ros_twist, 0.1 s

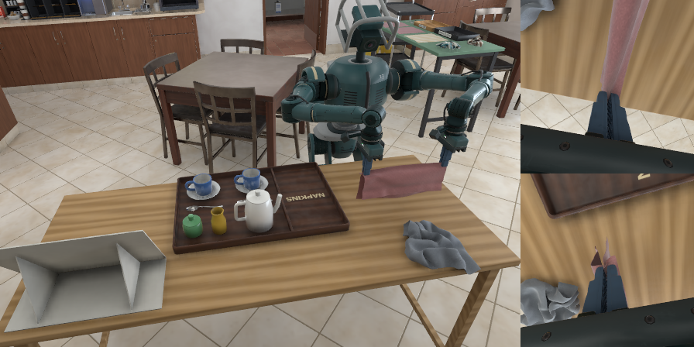R 534 -138 176, 0 1 -100, -100 -1 0, 3. L 531 151 175, -1 0 -100, -100 -2 1, 3. Base. Camera 1500 -610 863, -83 9 -56, 13 99 -4

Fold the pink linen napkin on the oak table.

right_twist: {linear: {x: -0.056, y: -0.001, z: -0.010}, angular: {x: 0.02, y: 0.20, z: 0.00}}
right_gripper: {position: 0.005}
left_twist: {linear: {x: -0.065, y: 0.000, z: -0.010}, angular: {x: 0.00, y: 0.19, z: 0.00}}
left_gripper: {position: 0.006}
cmd_vel: {linear: {x: 0.000, y: 0.000}, angular: {z: 0.00}}
